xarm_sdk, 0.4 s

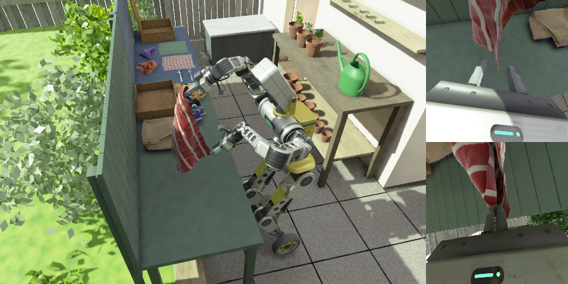R 533 -28 1380, 79 -23 -57, 28 96 0, 2. L 431 21 1046, 67 -30 -68, -49 -87 -10, 45. Base. Camera 769 1112 2112, -22 -71 -66, -95 32 -3
right.set_servo_cartesian([533.3, -27.9, 1380.1, 179.5, 55.3, 163.3])
right.set_gripper_position(15)
left.set_servo_cartesian([431.2, 21.4, 1046.1, -172.1, -46.5, -35.3])
left.set_gripper_position(349)
base.move(0.0, 0.0, 0.0)

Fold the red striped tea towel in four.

right.set_servo_cartesian([533.4, -27.8, 1380.2, 179.4, 55.3, 163.2])
right.set_gripper_position(0)
left.set_servo_cartesian([450.3, 12.6, 1025.2, -172.2, -46.8, -35.5])
